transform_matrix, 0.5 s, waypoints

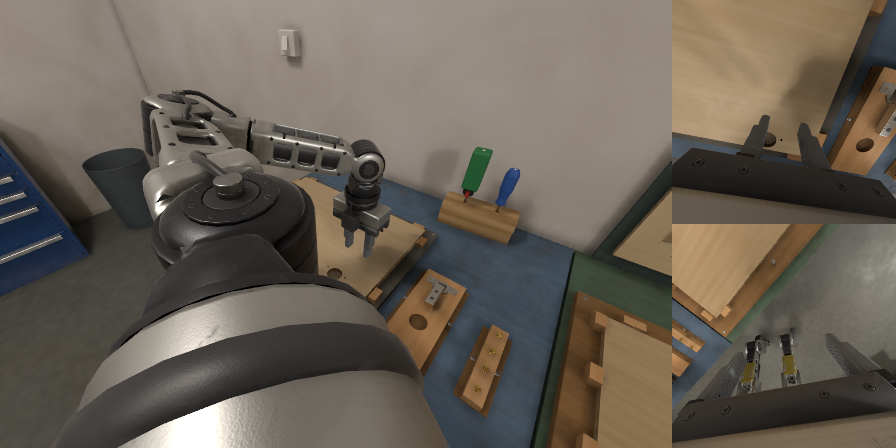R 369 -162 1049, 0 0 -100, 0 -100 0, 110. L 250 486 883, 0 0 -100, 53 -85 0, 40. Base. Head 72 39. Camera 66 82 1305, 24 74 -63, 95 -31 0
right matrix: 1.000 0.000 0.000 0.369 0.000 -1.000 -0.001 -0.162 0.000 0.001 -1.000 1.049; gripper: 0.110
left matrix: 0.848 0.529 -0.002 0.250 0.529 -0.848 0.003 0.486 0.000 -0.004 -1.000 0.883; gripper: 0.040
base: 0.000 0.000 0.000
head: 1.258 0.680

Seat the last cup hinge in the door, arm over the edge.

right matrix: 1.000 0.000 0.000 0.369 0.000 -1.000 0.000 -0.162 0.000 0.000 -1.000 1.049
left matrix: 0.848 0.529 -0.002 0.376 0.529 -0.848 0.003 0.370 0.000 -0.004 -1.000 0.884; gripper: 0.043
head: 1.256 0.680
